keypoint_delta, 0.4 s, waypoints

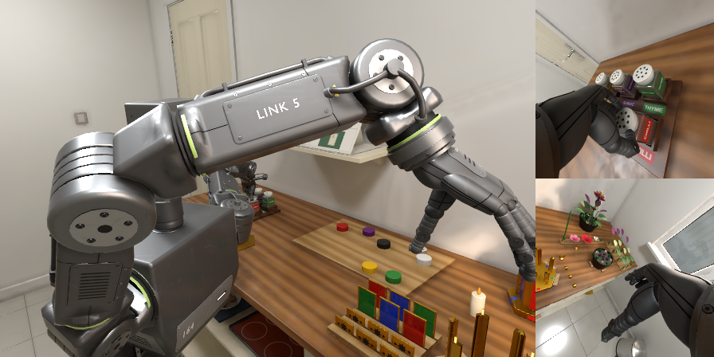R 201 192 331, 0 100 0, 90 0 -44, 81, tips 13 -10 103, 18 89 104, 3 90 105, -11 90 102, -24 88 86. L -97 546 1509, -1 100 0, 0 0 -100, 23, tips 13 -14 91, 13 -63 91, 5 -37 55, -8 -34 50, -18 -34 46. Base. Camera 1491, -1 29 96, 100 5 0

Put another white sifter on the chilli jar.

R500500500 L500500500499501495500501504t500501500i500499500m500500501r500500500l500500500 B500500500
